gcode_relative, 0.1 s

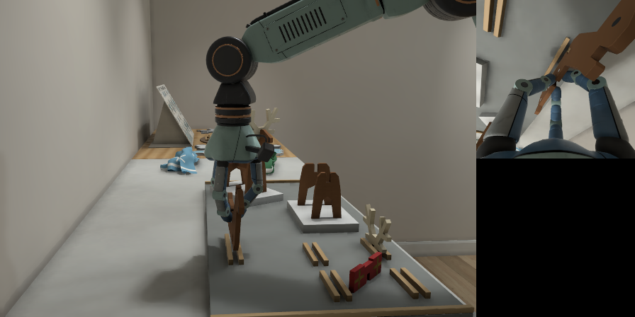R 583 -157 90, 0 -1 -100, 100 3 0, 15, tips 0 -8 147, 17 10 146, -16 10 146. Camera 612 585 322, -5 -98 -19, -100 5 0

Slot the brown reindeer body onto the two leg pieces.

G91 G1 X-0.2 Y0.1 Z1.2 A0.0 B0.0 C0.0 S0.8
